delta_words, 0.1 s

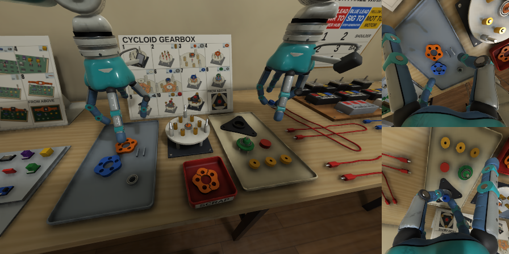R 210 149 299, -1 100 1, -94 -1 35, 14, tips 0 -13 123, 87 0 116, 0 15 124, -79 0 120. L -155 166 253, 0 100 0, 94 0 34, 65, tips 0 39 123, 96 0 109, 0 -39 123, -95 0 109. Base. Head -10 38. Camera 287, 0 62 79, 100 0 0

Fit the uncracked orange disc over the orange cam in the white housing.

R right 0 close 14t500508496i499500500m500491496r500500500 L left 28 down 27 away 14 ccw 8 tipleft 1 close 1t500500500i499500500m500500500r499500499 B500500500
